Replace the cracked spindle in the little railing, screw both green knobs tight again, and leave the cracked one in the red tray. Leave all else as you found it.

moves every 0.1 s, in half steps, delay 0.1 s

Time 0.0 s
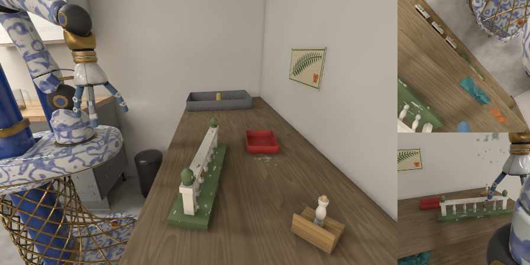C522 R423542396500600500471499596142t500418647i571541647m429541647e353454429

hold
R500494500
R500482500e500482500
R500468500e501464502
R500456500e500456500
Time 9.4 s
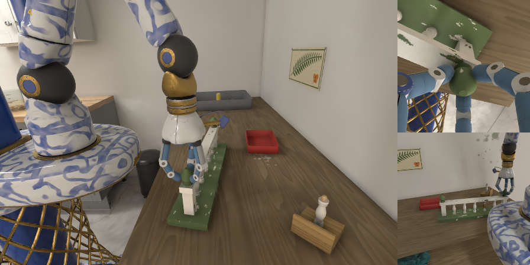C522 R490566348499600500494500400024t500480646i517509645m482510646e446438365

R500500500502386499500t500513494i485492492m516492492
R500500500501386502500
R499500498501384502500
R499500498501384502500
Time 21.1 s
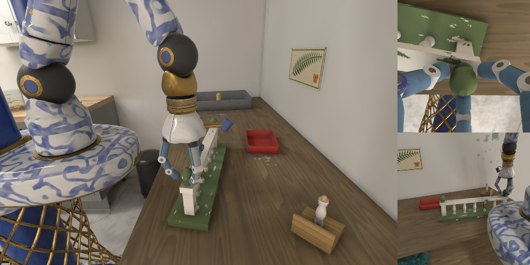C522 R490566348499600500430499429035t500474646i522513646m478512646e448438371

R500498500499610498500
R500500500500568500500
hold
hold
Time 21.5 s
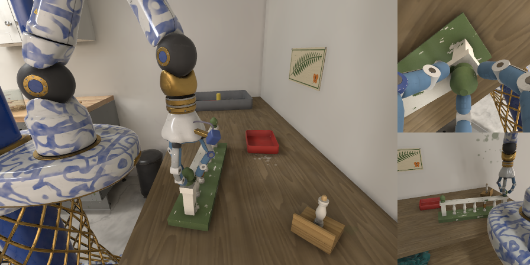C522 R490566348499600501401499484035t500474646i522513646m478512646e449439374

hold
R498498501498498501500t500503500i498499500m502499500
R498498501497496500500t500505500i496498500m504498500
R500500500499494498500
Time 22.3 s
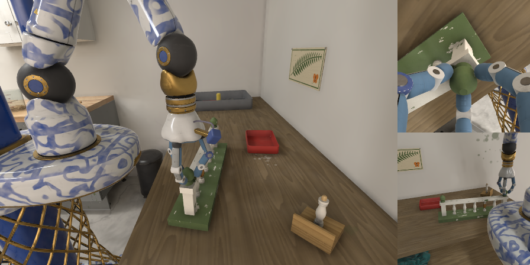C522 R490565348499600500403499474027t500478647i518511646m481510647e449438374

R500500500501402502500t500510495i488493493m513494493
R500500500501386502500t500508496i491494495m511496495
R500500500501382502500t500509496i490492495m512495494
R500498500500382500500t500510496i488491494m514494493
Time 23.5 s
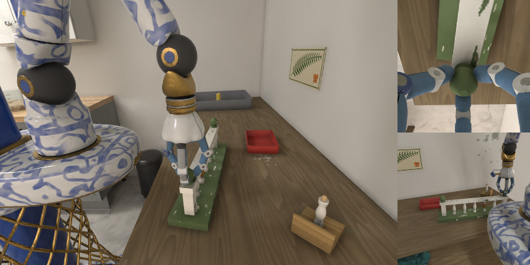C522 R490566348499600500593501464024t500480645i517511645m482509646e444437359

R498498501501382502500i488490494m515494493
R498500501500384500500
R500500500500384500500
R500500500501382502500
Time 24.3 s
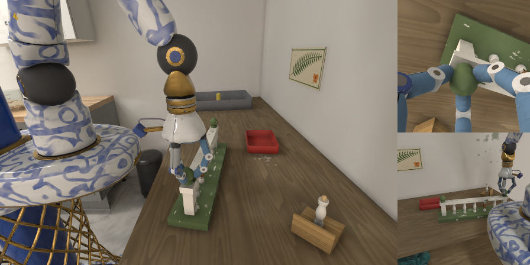C522 R490565348499600500516501599024t500480645i517510645m483509646e441439348

R498500501501382502500
R500500500500382500500
R500500500500392500500
R500500500500432500500
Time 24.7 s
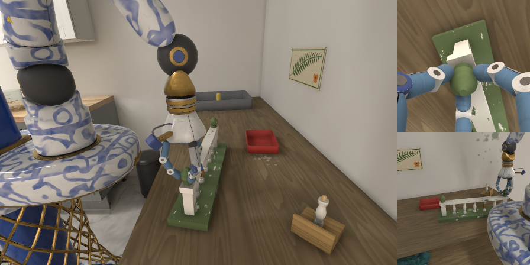C522 R490565348499600499433500575024t500480645i517510645m483509645e439440341

R500500500
Rt500509496i490492494m512495494
Rt500507498i493493496m510497496
Rt500505498i495495497m507498497
R500500500502502499500t500502499i498498499m503499499
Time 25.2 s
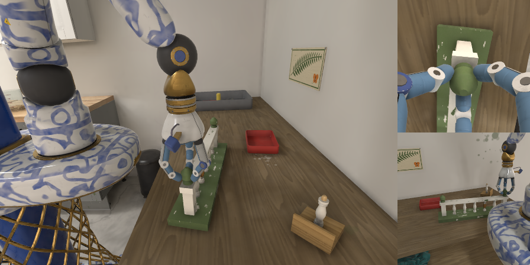C522 R490565348499600499420500560024t500479646i518510646m483510645e439441341

R500500500503506500500t500500499i500501500m499500500
R500500500501516502500t500499500i500501500m499500500
R500500500500532500500t500499500i501501500m498501500
R500500500500566500500t500498500i501501500
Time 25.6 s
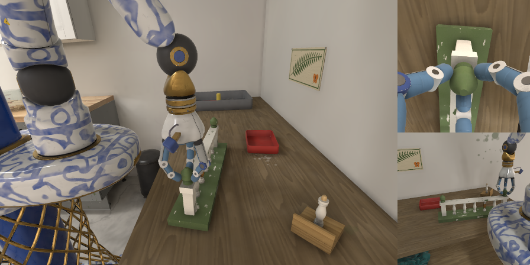C522 R490565348499600500426499567028t500478646i519511646m481511646e439440341

R499500498500600500500
R499498498498616501500
R500498500498618501500i501501500m498501500
R502498499499616498500
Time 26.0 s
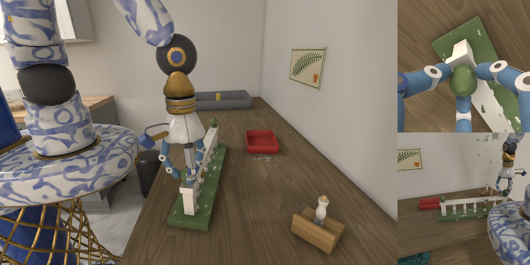C522 R490565348499600500492499600031t500476646i520511646m480511646e441439348

R500498500499616498500t500499500i501501500
R500498500498618501500t500499501i501501501
R500500500500618500500t500499501i501501501m499501501
R500500500500616500500t500499501
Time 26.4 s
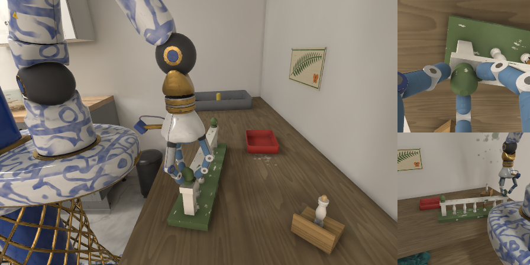C522 R490565348499600500564501577033t500475646i521512646m479512646e442438352

R500500500500616500500t500499500i501500500
R500500500500616500500
R500500500498616501500
R500498500498618501500
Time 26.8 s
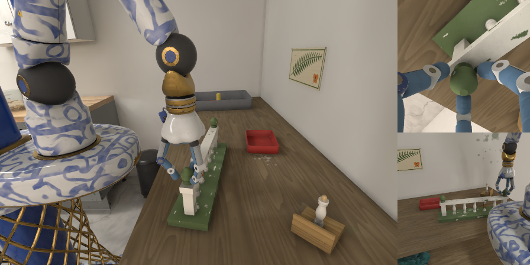C522 R490565348499600501600501499035t500474647i522513647m478513647e443437357

R500498500499618498500
R500500500499616498500
R500500500500616500500
R500500500500616500500
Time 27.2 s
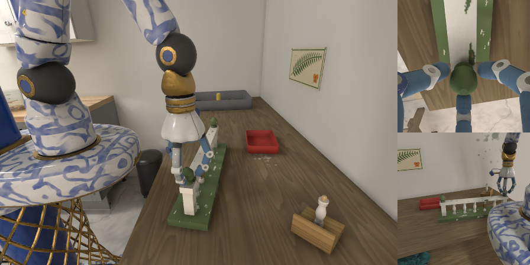C522 R490565348499600500553501415036t500474646i522513647m478513647e445437364

R500500500499616498500e503500516
R499498498499618498500
R499498498500618500500
R500500500500616500500
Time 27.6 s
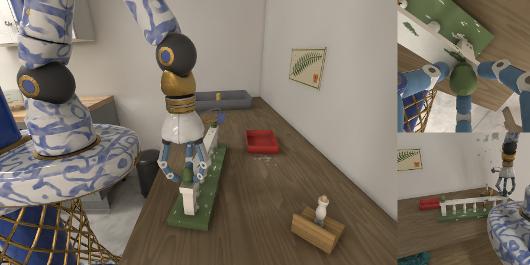C522 R490565348499600500467500406036t500474646i522513647m478513647e446437368

R501500502498616501500
R500500500498618501500
R500500500499610498500
R500500500499568498500
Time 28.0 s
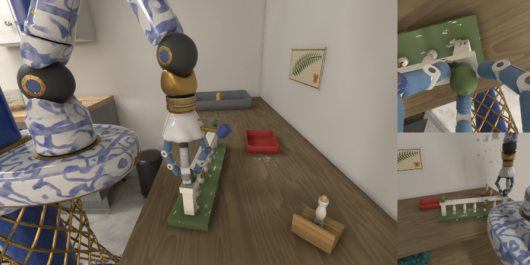C522 R490565348499600500406499465036t500474646i522513647m478513647e448438373

hold
hold
hold
Rt500505500i496498500m505497500
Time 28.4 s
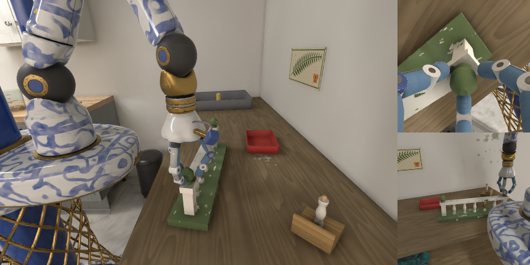C522 R490565348499600500401499484036t500474646i522513647m478513647e449438374

R500498500500496500500
R500498500500494500500i496498500m505497500
R500500500500492500500t500501500i498499499m502499499
R500502500500486500500t500504498i495497497m507496496
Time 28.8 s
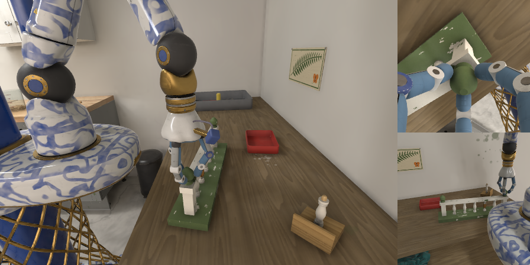C522 R490565348499600500402499480028t500478647i519511647m481511647e448438374

R500502500500472500500t500507497i491495496m510494495
R500500500501436502500t500508496i490494495m512494494
R500500500501400502500
R499500498500386500500i490494495
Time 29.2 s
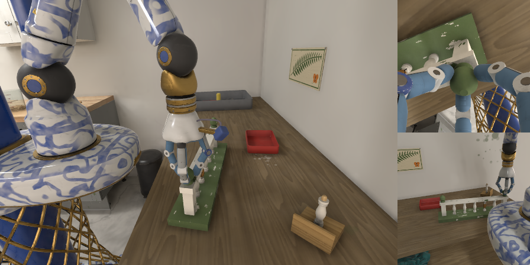C522 R490565348499600500421499438025t500480646i518510645m482510646e448438371

R499500498500384500500t500509497i489493495m514494494
R500500500501382502500t500510496i487492494m515493493
R500500500501382502500t500511495i487492493
R500500500501384502500m515493492
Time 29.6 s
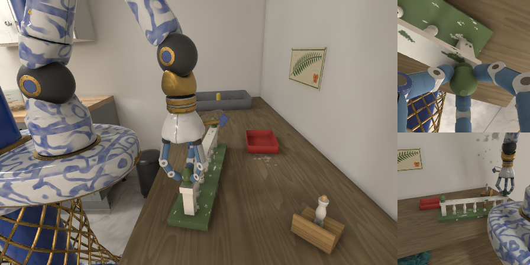C522 R490565348499600500499500400025t500480646i518510645m482510646e446437366

R500500500501384502500
R500500500501382502500
R500500500503382500500
R500500500503384500500
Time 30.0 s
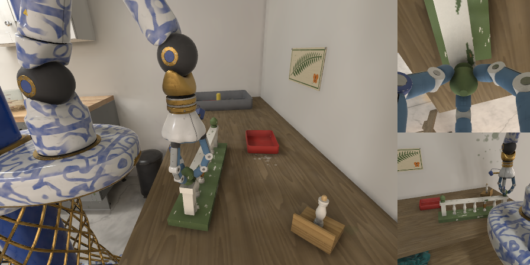C522 R490565348499600500577501436024t500480645i518510645m482510646e445437361

R500500500501384502500
R500500500500382500500
R500500500501382502500
R500500500501382502500
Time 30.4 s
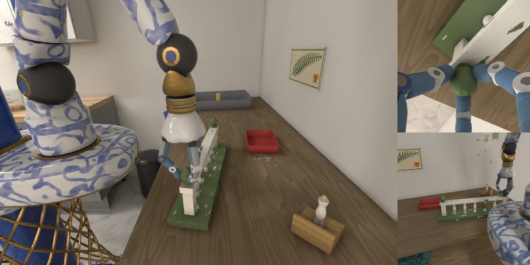C522 R490565348499600500598501519024t500480645i518510645m482510646e443437357

R500500500501384502500
R500500500500384500500e489504469
R500500500503382500500
R500500500503382500500
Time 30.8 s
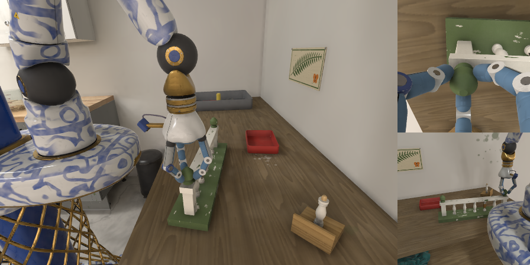C522 R490565348499600500557501582024t500480645i518510645m482510646e442438352

R500500500500384500500
R500500500500384500500
R500500500501382502500
R500500500501382502500
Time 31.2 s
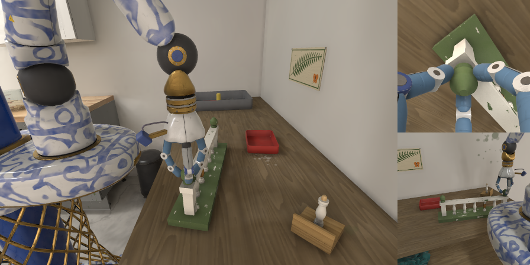C522 R490565348498600500461500592024t500480645i518510645m483510646e440440344

R500500500502392499500
R500500500502432499500
R500500500500476500500
Rt500509497i489493495m512494495
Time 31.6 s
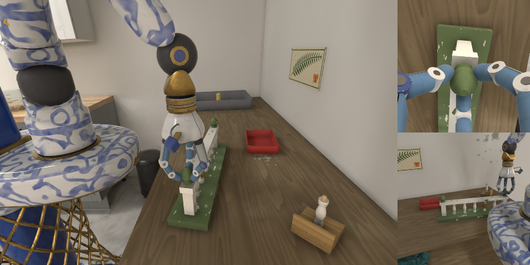C522 R490565348499600500420499560024t500480645i518510645m483510645e439441340

Rt500507497i491495496m509495496
Rt500505498i493496497m507496497
R500500500500504500500t500502499i497499499m503499499
R500500500500506500500t500499500i500500499m500500499
R500500500500516500500i501501500m499500500
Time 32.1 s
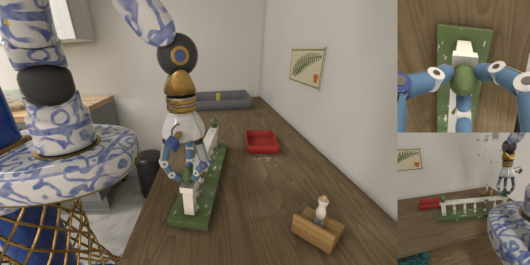C522 R490565348499600500421499561026t500479646i519510646m482511646e439441340

R500500500500532500500t500498500i501501500m499501500
R500500500500566500500i501501500m499500500
R500498500500600500500
R500498500500614500500
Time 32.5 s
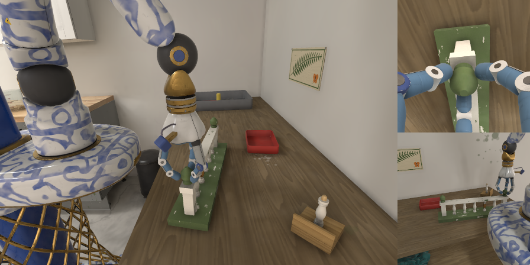C522 R490565348499600500449499586029t500477646i520511645m481511646e440440344

R500498500500616500500
R499498498498618501500t500499500m498501500
R499500498498618501500i501501501
R502500499497616500500
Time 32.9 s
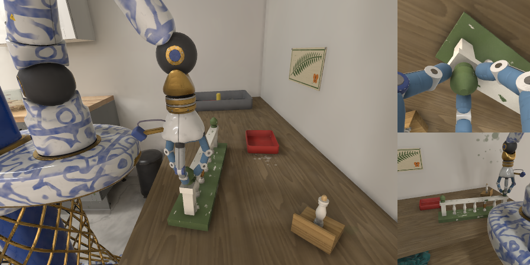C522 R490565348499600500535500594031t500476646i521511645m480512646e441438351

R500498500499616498500t500498501m499501501
R500498500500618500500m499501501
R500500500500616500500i501501500
R500500500500616500500
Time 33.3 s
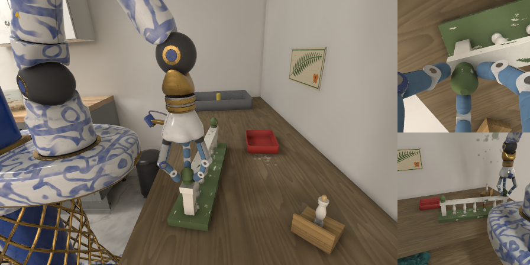C522 R490565348499600500595501532034t500475647i521512646m478513647e443437356

R500500500500618500500
R500500500498618501500
R500500500498616501500
R500498500499616498500
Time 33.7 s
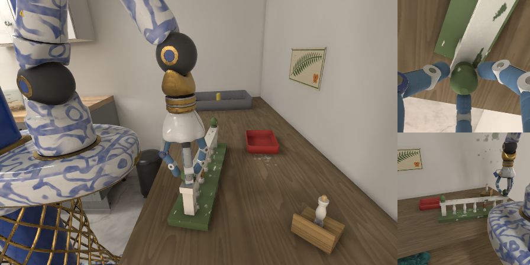C522 R490565348498600500584502446035t500474647i522513646m478513647e444437361

R500498500499616498500
R500500500500618500500
R500500500500618500500
R500500500497616500500
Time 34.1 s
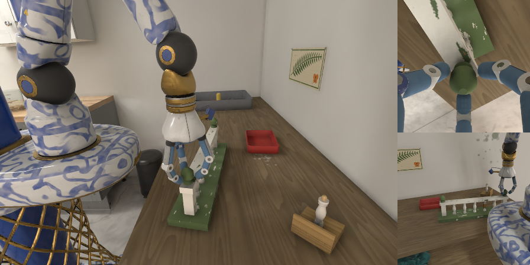C522 R490565348499600501511501401035t500474647i522513646m478513647e446437366

R499500498497616500500e507500518
R500500500500618500500
R500500500500618500500
R500500500499616498500
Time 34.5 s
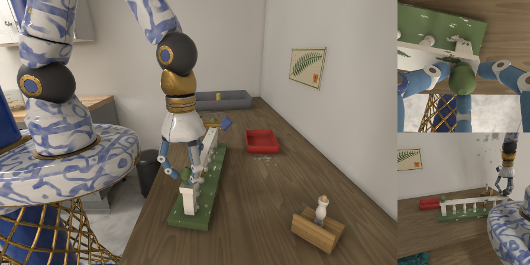C522 R490565348499600501430500429035t500474647i522513646m478513647e448438370

R500498500497608500500
R500498500500568500500
R500500500500524500500
hold
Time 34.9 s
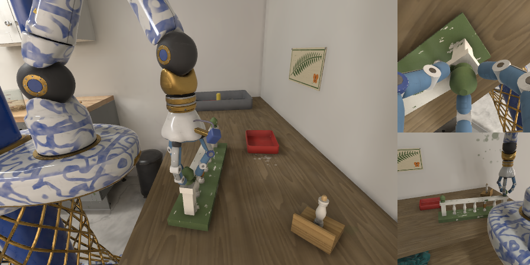C522 R490565348499600501401499484035t500474647i522513646m478513647e448438374

hold
R500500503500496500500t500503500i498499500m503498500
Rt500505500i496498500m505497500
R501500502500494500500t500505500
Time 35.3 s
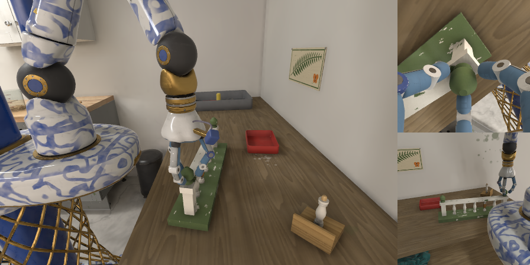C522 R490565348499600500401499483033t500476647i522513646m479512647e448438374

R500500500500492500500t500504500i496498500m504498500
R500500500500486500500t500502499i499499499m503498498
R500500500500472500500t500505498i495497498m507496497
R500500500500436500500t500508496i491494495m511494494
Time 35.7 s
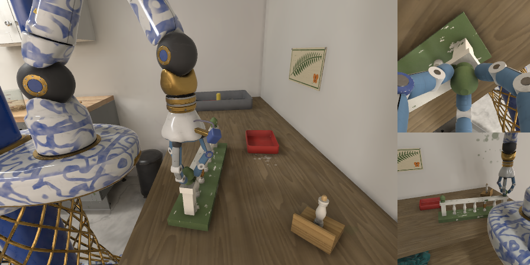C522 R490565348499600500403499474026t500479647i519511646m482510647e448438373

R500500500500402500500t500509496i490493495m513494494
R499500498500386500500t500509496i489493495
R499498498501382502500t500510496i488492494m514493493
R500498500501382502500t500511495i487492493m516492492
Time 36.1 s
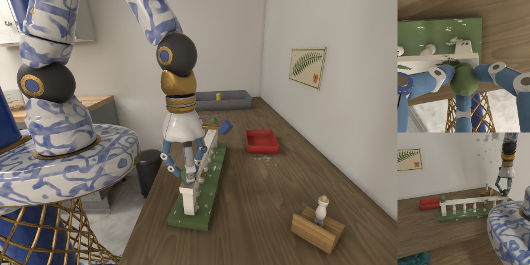C522 R490565348499600500445499416024t500480646i518511646m482510646e447437368

R500500500501382502500i486491493
R500500500500384500500
R500498500500384500500
R500498500501382502500
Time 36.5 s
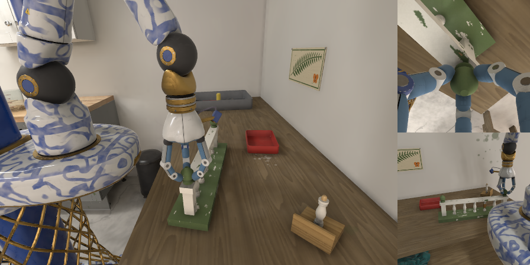C522 R490565348499600499531500405024t500481646i517510645m483509646e445437364

R502500499501382502500
R500500500501384502500
R500498500501382502500
R500500500501382502500
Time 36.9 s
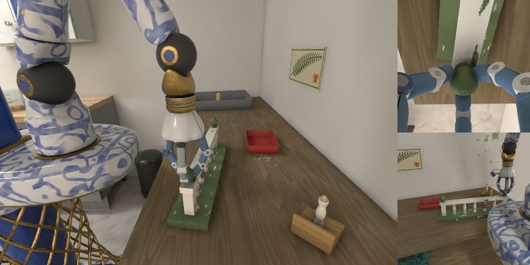C522 R490565348499600500593501464024t500481646i517510645m483509646e444437359

R500500500501382502500
R501498502501384502500
R501500502500384500500
R498500501500382500500
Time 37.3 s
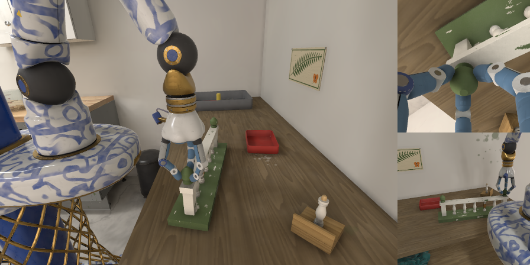C522 R490565348499600500587501550024t500480646i517510645m483509646e442437354

R498500501501382502500t500512495i487492493m517494492e489504469
R500500500501384502500
R500500500501384502500
R498500501501382502500
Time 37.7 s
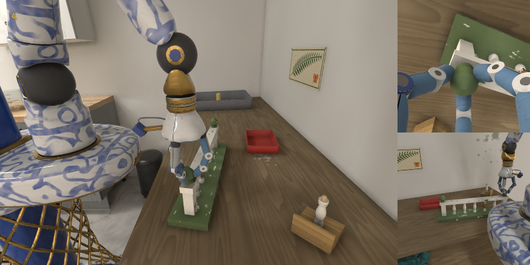C522 R490565348499600499516501599024t500481646i518510646m483510646e441439348

R498500501501382502500
R498498501501384502500m515492492
R498494501502392499500
R500488500502432499500
